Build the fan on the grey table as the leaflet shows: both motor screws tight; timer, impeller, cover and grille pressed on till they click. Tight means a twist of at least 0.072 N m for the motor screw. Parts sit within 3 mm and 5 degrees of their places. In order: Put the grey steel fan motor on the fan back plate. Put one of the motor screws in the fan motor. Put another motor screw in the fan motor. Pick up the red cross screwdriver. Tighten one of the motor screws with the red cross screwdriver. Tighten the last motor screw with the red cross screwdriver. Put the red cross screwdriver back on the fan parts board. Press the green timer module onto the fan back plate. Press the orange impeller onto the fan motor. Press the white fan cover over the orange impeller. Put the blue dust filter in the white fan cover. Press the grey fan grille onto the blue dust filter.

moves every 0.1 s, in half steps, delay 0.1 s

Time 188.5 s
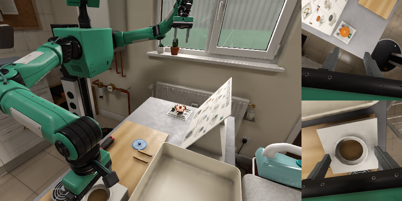C528 R463613311500600500455500411099e385551362 L545527481495593463401500515056e517519579

hold
hold
R498498502500500500460
R498498502500500500460
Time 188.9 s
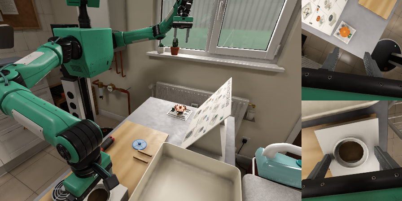C528 R463614311500600500455500411099e385551362 L545527481495593463401500514056e517519579

R498498502500500500460
R498498502500500500460
R499498504500500500490
R499498504500500500490
R498498502500500500490
hold
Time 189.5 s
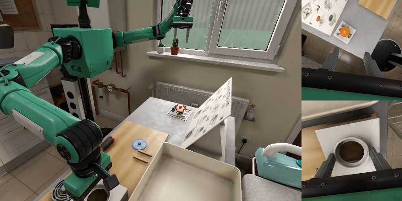C528 R463614311500600500455500411077e385551362 L545527481495593463401500515056e517519579

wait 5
R501484504
R501464504
R501436508
R507416517e508470497
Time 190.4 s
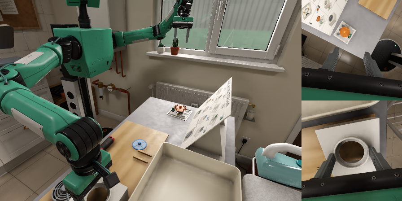C528 R463610311500600500455500411077e384549361 L545527481495593463401500515056e517519579

R520418540e510474499
R533434564
R544462581
R551484588502502500500
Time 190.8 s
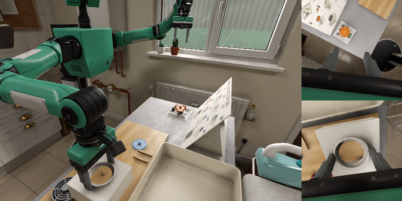C528 R468595319500600499454499411077e384545361 L545527481495593463401500514056e517519579

R551494590
R552496592
R552496592500502500500
R552496592
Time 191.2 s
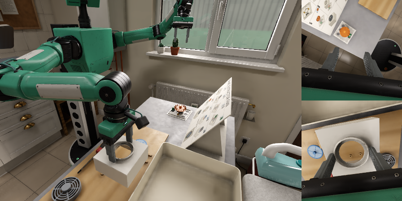C528 R480594338500600500453500412077e390546362 L545527481495593463401500515056e517519579

R552498592
R552498592
R551496590500502500500
R552496592e559500516
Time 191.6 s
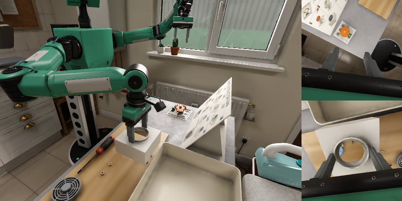C528 R493594360500600499452499412077e402549364 L545527481495593463401500515056e517519579

R552496592502502500500e563502519
R552496592e564510523
R552498592e568506527
R552498592500502500500e571502530
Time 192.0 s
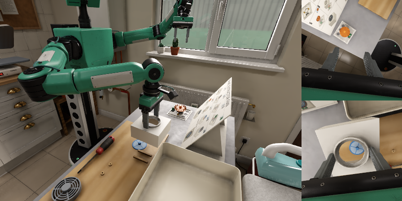C528 R504594378500600500451500413077e412549367 L545527481495593463401500514056e517519579

R549496590e572506534
R549496590
R551496590500502500500
R551496590
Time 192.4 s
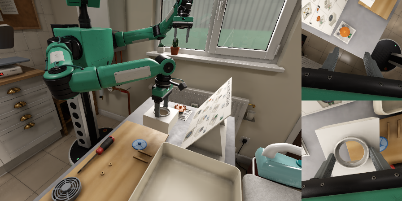C528 R516594397500600500450500413077e427550374 L545527481495593463401500514056e517519579

R552496592
R552498592500502498500
R549498590
R549498590500502500500
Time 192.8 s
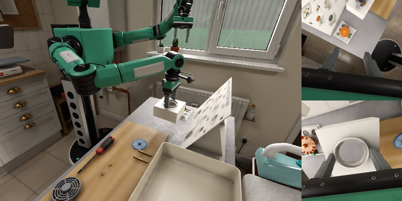C528 R528594417500600499449499414077e442550385 L545527481495593463401500514056e517519579

R551498590
R551498590
R549498590500502498500
R547502586
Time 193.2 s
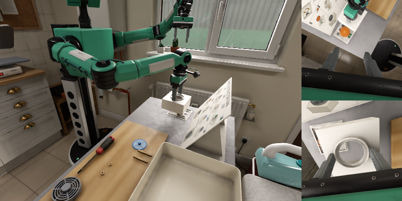C528 R542594439500600499448499415077e459549404 L545527481495593463401500514056e517519579

R541510575
R533516558
R517520532
R501522508
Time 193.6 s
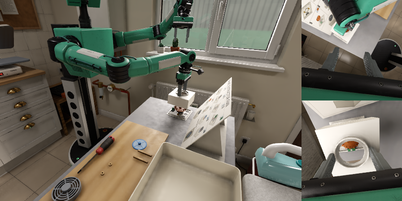C528 R551597453500600499447499415077e466550415 L545527481495593463401500514056e517519579

R496514499
hold
hold
hold
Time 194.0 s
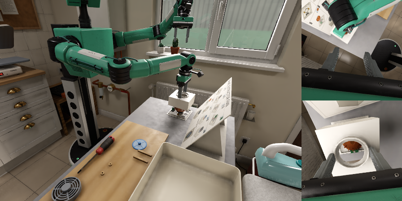C528 R551600454500600499447499415077e466551416 L545527481495593463401500515056e517519579

hold
hold
R495496497
hold
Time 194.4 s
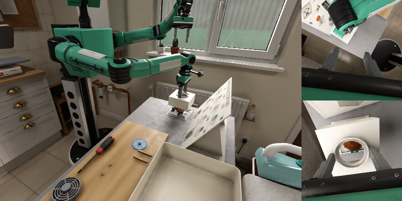C528 R551600454500600499447499415077e466551416 L545527481495593463401500514056e517519579

hold
R498498500
hold
R498500500
R496510499500502500500
R494524499502504498500
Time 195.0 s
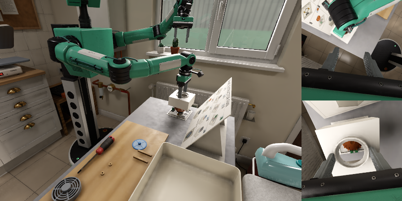C528 R551601454500600499447499415077e466552416 L545527481495593463401500515056e517519579

R494544499502504498500
R496558499
R498550498
R498536500
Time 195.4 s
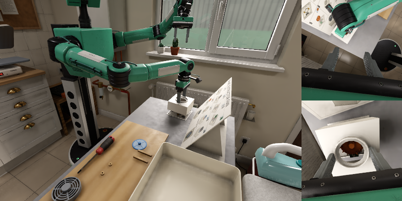C528 R551610454501600500445500416077e465556415 L545527481495593463401500515056e517519579

R498524500
R496518501
R496520499
R498522500
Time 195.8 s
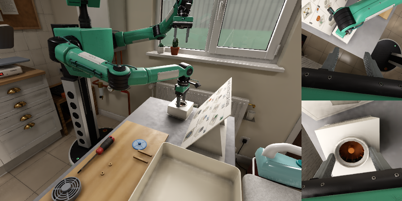C528 R550616453502600500446501416077e465559416 L544526481495593463401500515056e517519579

R498524500
R498528500
R498528498
R498526498
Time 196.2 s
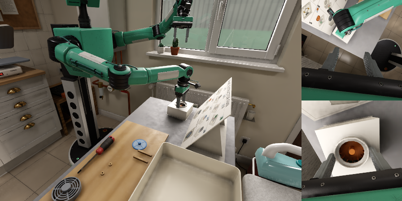C528 R551617454501600498445499416077e465559417 L544526482495593463401500515056e517519579

R498514498
R498502498
R498498498
hold
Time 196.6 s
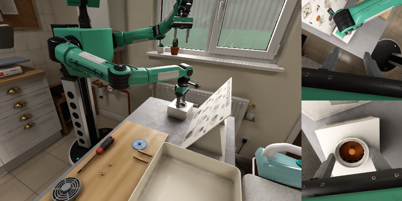C528 R551617454501600499445499416077e465559417 L545527481495593463401500514056e517520579

R496498501
hold
hold
hold
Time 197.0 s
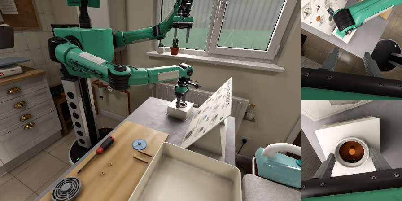C528 R551617453501600499445500416077e465559416 L545527481495593463401500515056e517519579

R496498501502500500511
hold
hold
R498498500
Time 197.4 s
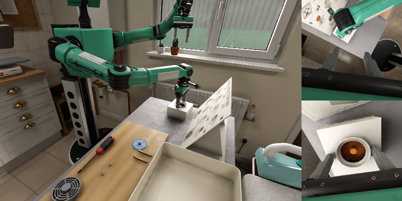C528 R551616453501600500446500416088e465559416 L545527481495593463401500515056e517519579

hold
hold
R498482500
R496462499500500498497
R486442486
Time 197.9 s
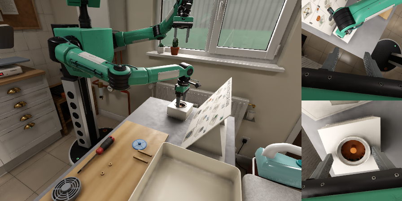C528 R551614453501600500445500416088e465559416 L545527481495593463401500515056e517519579

R473436469497498496491
R456456446495498493500
R439484426495498491491
R431496415494498489500
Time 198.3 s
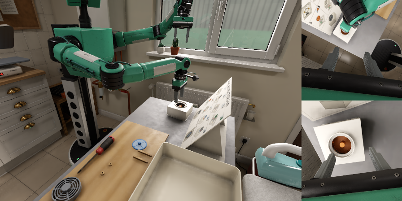C528 R542604442507600496447501415067e456554400 L545527481495593463401500515056e517519579

R429498415494498489491
R431500417495498491500
R432500419493498491491
R434498419493496491500
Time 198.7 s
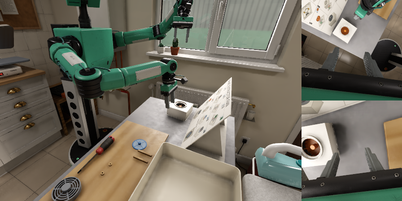C528 R528604426514599493448501415050e442555386 L545527481495593463401500515056e517519579

R433496417493496491491
R431498417492498489500
R432500419494498489492
R432502419495498491500
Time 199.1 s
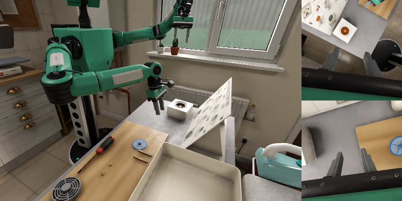C528 R513604407523597487450501413032e422554372 L545527481495593463401500515056e517519579

R434508421493498491496
R436520422495498491500
R439528426495498493500
R444534435
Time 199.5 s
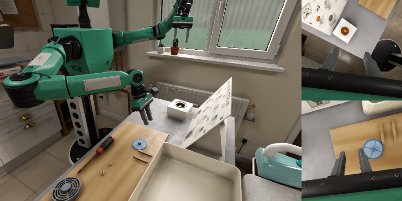C528 R497608387530594483452500412028e394553363 L545527481495593463401500515056e517519579

R454534450497500496500
R469526466
R481516479
R491508491
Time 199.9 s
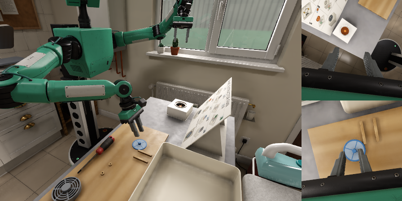C528 R489614378532593483452500412028e384553362 L545527481495593463401500515056e517519579

hold
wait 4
R501496504
hold
R499498504
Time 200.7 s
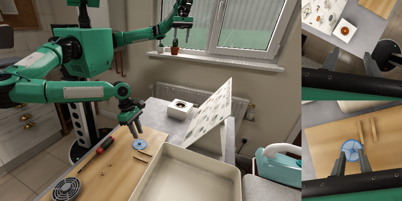C528 R489615378532593483452500412028e383553362 L545527481495593463401500515056e517519579

hold
hold
R500510502e510498501
R502526502500498498500
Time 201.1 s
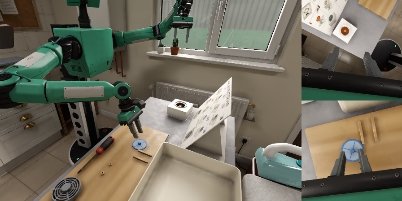C528 R489615378532593483452500412028e383553362 L545527481495593463401500515056e517519579

R503540504
R499550504
R498540502
R498526502
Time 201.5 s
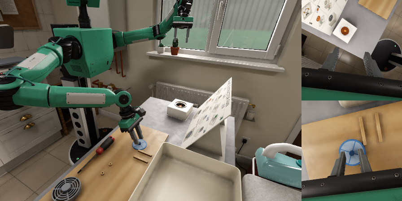C528 R490625378532593483453500412028e384555362 L545527481495593463401500514056e517519579

R498512502
hold
hold
R498496502500500500472
hold
